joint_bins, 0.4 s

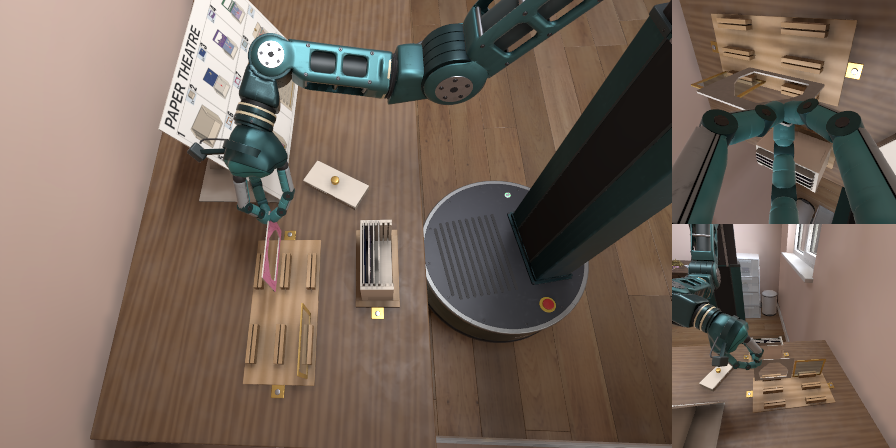R joints 10 32 71 63 -77 126, 609 75 166, 9 49 -87, -62 -66 -43, 0, tips 0 -6 151, 5 3 152, -8 5 152. Torso joints 727. Base. Camera 475 396 788, 3 -41 -91, -98 15 -10

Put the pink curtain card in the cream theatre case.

129 93 210 122 104 170 45 128 128 128 128 128 128 128 128 128 128 128 128 128
